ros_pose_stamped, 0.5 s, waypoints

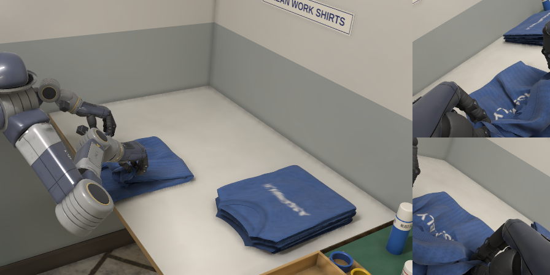R 429 -108 878, 24 22 -95, 94 20 28, 0, tips 15 38 124, 21 53 126, 5 51 127, -12 47 122, -28 49 109. L 419 72 898, 23 -23 -95, -94 19 -28, 0, tips 16 -38 124, 20 -52 126, 7 -52 126, -13 -47 122, -28 -49 109. Base. Camera -111 -1289 1692, 49 73 -47, 85 -53 7
right_pose: {position: {x: 0.4288, y: -0.1082, z: 0.8785}, orientation: {x: 0.610, y: 0.776, z: 0.162, w: 0.027}}
right_gripper: {position: 0.0000}
right_thumb: {thumb_x: 0.0153, thumb_y: 0.0380, thumb_z: 0.1241}
right_index: {index_x: 0.0210, index_y: 0.0525, index_z: 0.1263}
right_middle: {middle_x: 0.0048, middle_y: 0.0513, middle_z: 0.1268}
right_ring: {ring_x: -0.0123, ring_y: 0.0471, ring_z: 0.1219}
right_little: {little_x: -0.0280, little_y: 0.0486, little_z: 0.1088}
left_pose: {position: {x: 0.4191, y: 0.0716, z: 0.8981}, orientation: {x: -0.614, y: 0.772, z: -0.163, w: 0.020}}
left_gripper: {position: 0.0000}
left_thumb: {thumb_x: 0.0158, thumb_y: -0.0380, thumb_z: 0.1240}
left_index: {index_x: 0.0205, index_y: -0.0524, index_z: 0.1260}
left_middle: {middle_x: 0.0069, middle_y: -0.0520, middle_z: 0.1258}
left_ring: {ring_x: -0.0128, ring_y: -0.0470, ring_z: 0.1216}
left_little: {little_x: -0.0280, little_y: -0.0490, little_z: 0.1095}
base: {forward: 0.0000, left: 0.0000, turn_left: 0.000}

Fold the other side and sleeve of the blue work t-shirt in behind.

right_pose: {position: {x: 0.4209, y: -0.1284, z: 0.8667}, orientation: {x: 0.609, y: 0.774, z: 0.166, w: 0.061}}
right_thumb: {thumb_x: 0.0206, thumb_y: 0.0754, thumb_z: 0.1032}
right_index: {index_x: 0.0188, index_y: 0.0276, index_z: 0.1140}
right_middle: {middle_x: 0.0049, middle_y: 0.0378, middle_z: 0.1186}
right_ring: {ring_x: -0.0125, ring_y: 0.0475, ring_z: 0.1213}
right_little: {little_x: -0.0279, little_y: 0.0485, little_z: 0.1087}
left_pose: {position: {x: 0.4193, y: 0.0648, z: 0.8853}, orientation: {x: -0.614, y: 0.771, z: -0.166, w: 0.042}}
left_thumb: {thumb_x: 0.0199, thumb_y: -0.0751, thumb_z: 0.1037}
left_index: {index_x: 0.0192, index_y: -0.0295, index_z: 0.1146}
left_middle: {middle_x: 0.0051, middle_y: -0.0396, middle_z: 0.1189}
left_ring: {ring_x: -0.0126, ring_y: -0.0474, ring_z: 0.1216}
left_little: {little_x: -0.0279, little_y: -0.0498, little_z: 0.1095}
